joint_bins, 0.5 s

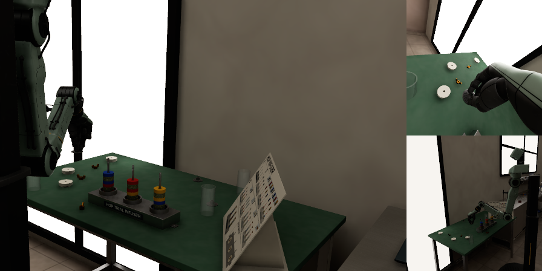R joints -15 5 119 -3 -86 5, 565 142 189, 2 1 -100, 98 17 2, 1, tips 19 45 148, 31 71 150, 7 59 149, -13 52 67. Torso joints 766. Base. Camera -935 -815 660, 94 27 -23, 29 -96 5

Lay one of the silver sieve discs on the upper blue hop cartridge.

190 111 169 167 103 80 0 129 128 128 128 128 128 128 128 128 128 128 128 128 128 128 128
